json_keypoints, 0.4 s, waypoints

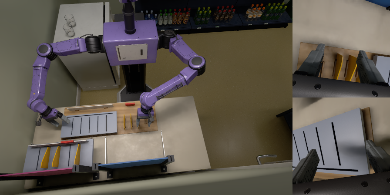R 484 -516 110, 34 39 -85, 0 -91 -42, 94. L 564 33 180, 42 -17 -89, -1 -98 18, 64. Base. Camera 859 11 1205, -42 5 -90, 10 100 1
{"right": {"points": [443.6, -563.7, 212.8, 484.4, -464.8, 134.3, 484.4, -567.8, 86.6]}, "left": {"points": [513.7, 53.1, 286.7, 563.8, -8.9, 187.5, 564.5, 74.2, 171.9]}, "base": [0.0, 0.0, 0.000]}

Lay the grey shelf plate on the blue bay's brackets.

{"right": {"points": [444.0, -564.0, 212.5, 484.8, -464.8, 134.0, 484.8, -568.3, 86.1]}, "left": {"points": [475.4, -39.7, 255.4, 520.3, -121.8, 165.1, 521.1, -26.1, 134.4]}}
